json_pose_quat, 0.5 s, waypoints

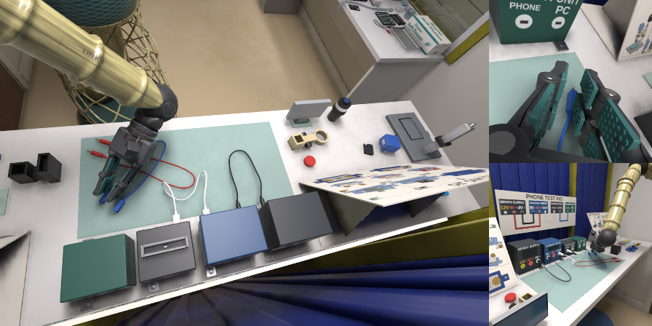R 699 -384 854, 19 -83 -52, -94 -31 16, 18. Base. Camera 980 -389 1426, -17 45 -88, 73 65 20
{"arm": {"position": [0.699, -0.384, 0.854], "rotation": [0.338, 0.729, -0.480, 0.351], "gripper": 0.018}, "base": [0.000, 0.000, 0.000]}

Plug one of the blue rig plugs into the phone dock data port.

{"arm": {"position": [0.719, -0.377, 0.843], "rotation": [0.428, 0.734, -0.375, 0.370]}}
